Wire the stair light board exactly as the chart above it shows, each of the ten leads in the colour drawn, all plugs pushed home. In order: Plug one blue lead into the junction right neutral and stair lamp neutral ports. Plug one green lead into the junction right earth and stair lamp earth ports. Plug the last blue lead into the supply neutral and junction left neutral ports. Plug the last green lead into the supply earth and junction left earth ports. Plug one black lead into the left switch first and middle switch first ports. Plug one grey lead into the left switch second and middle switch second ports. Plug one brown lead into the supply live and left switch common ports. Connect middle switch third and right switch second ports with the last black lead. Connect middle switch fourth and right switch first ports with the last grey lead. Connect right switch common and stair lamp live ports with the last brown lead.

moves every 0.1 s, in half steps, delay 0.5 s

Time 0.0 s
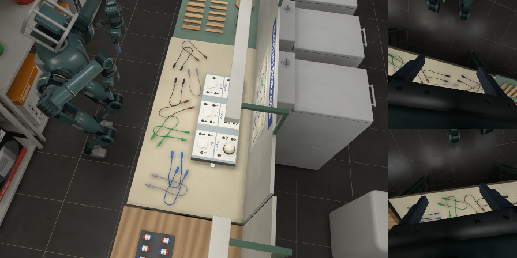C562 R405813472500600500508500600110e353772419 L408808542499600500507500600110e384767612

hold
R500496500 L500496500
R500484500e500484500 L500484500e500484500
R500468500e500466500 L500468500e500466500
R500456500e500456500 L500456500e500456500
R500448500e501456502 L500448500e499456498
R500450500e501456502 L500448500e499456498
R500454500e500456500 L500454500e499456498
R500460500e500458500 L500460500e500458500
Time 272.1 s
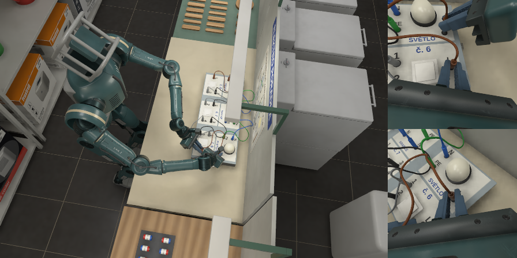C562 R545874412544570556578502437011e447828375 L520877416562571467452501412011e476814505

R494536499 L500526504
R493534500 L499526506
R493536500497498507500 L500528504506500506500
hold
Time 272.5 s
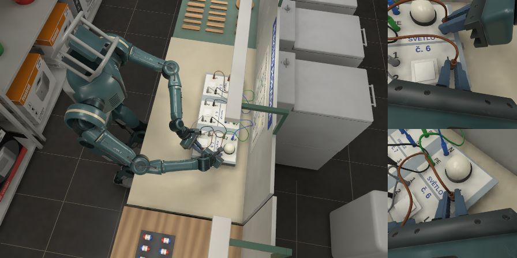C562 R545876413544570555578501437011e446829376 L520879416563570467452502412011e476816505

hold
R499518498498500504500 L499516503503500505500
R502506496499500503512 L500506500502500503512
R502502496500500500500 L500504500
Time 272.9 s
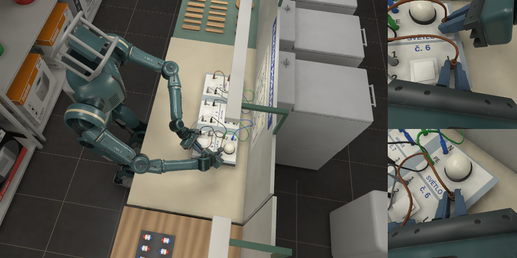C562 R545877413544570555577501437011e447829377 L520879416563570466451501413011e475816505

L500502500501500502500
R501498502500500500500
R500498500 L498498501
R498496497 L497496502
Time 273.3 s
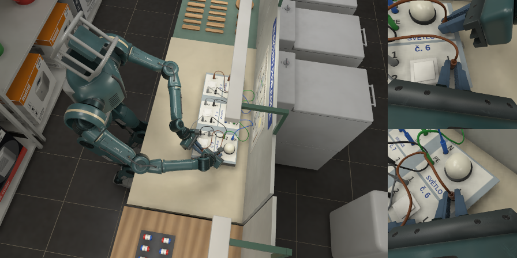C562 R545877413544571555578501437011e447829376 L520879416562571466451502413011e476816505

R493490493 L491492505
R486480485 L482480509
R479472478 L473470514
R472458466 L461458521
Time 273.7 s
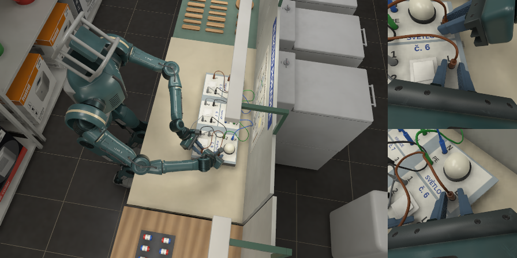C562 R545877412544571556578502437023e447829376 L520879416562571467451502413023e476816505

R465446458500500500540 L451448528500500500540e513466529
R461434451499500503540 L443436530502500503540
R459428448496500505540 L440428532504500507540
R458422446491500508540 L440424532506500510540
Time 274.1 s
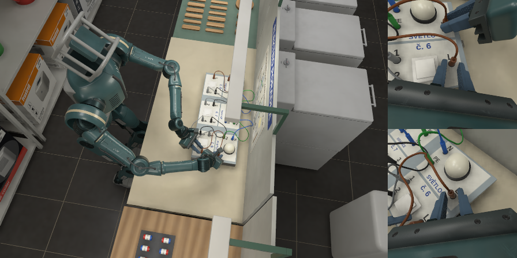C562 R543873409544571555577501437023e444828371 L516875418562571467451502413023e477814508

R460422450486498511540 L442422531509500515540
R467432457485498514540 L450430526510500517540
R475444466487500513540 L461442521510500517540
R482458478487500510539 L473460514509500515540
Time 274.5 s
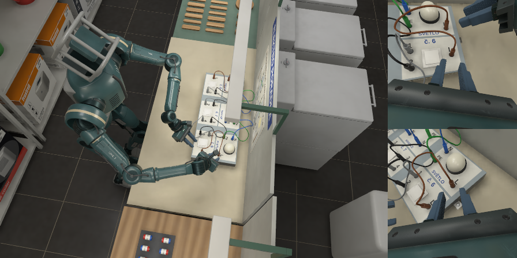C562 R536862400543572555577502437040e436823359 L506864424561572467451502413036e480806515

R488472484491500508500 L482474509506500510540
R495488491 L490486504503500505534
hold
hold
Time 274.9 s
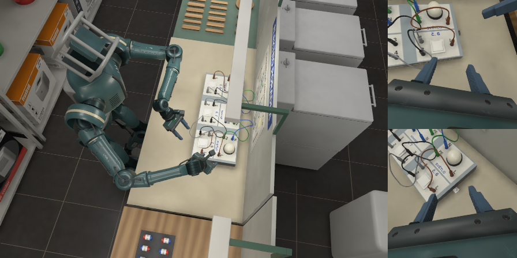C562 R528846390537580547577501437076e434814352 L495848430553580472451502413063e481796519

R501500502
hold
hold
hold
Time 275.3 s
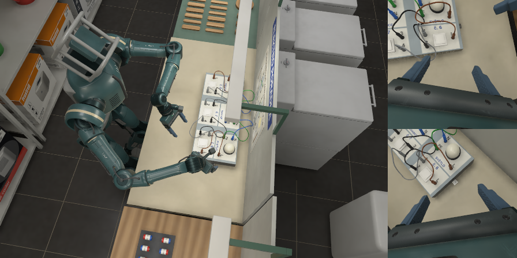C562 R525841387533584543577502436110e434811352 L491843432548584475451502413103e481794519

R501500502
hold
hold
hold
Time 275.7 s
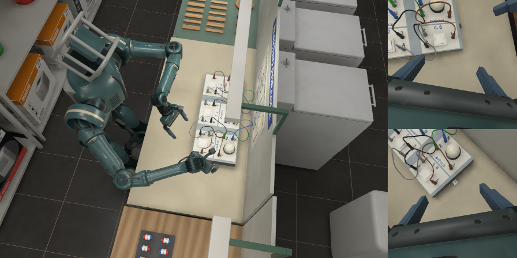C562 R525841387534584543577502437110e434811352 L491843432548584475451502413110e481794519

hold
hold
hold
hold
hold
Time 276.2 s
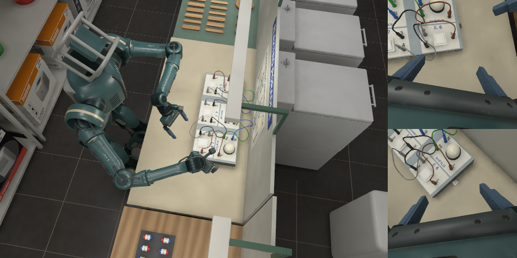C562 R526841387534584543577502437110e435811352 L491843432548584475451502413110e481794519

hold
hold
hold
hold
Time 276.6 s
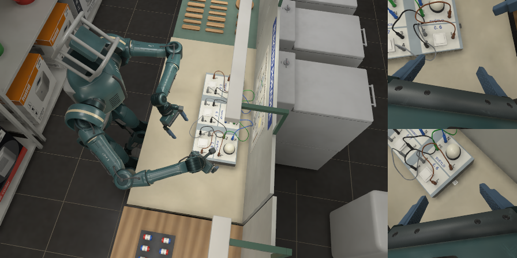C562 R526841387534584543577502437110e435811352 L491843432548584475451502413110e481794519

hold
hold
hold
hold
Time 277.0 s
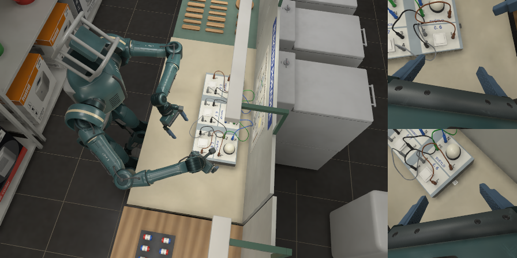C562 R526841387534584543577502437110e435811352 L491843432548584475451502413110e481794519

done
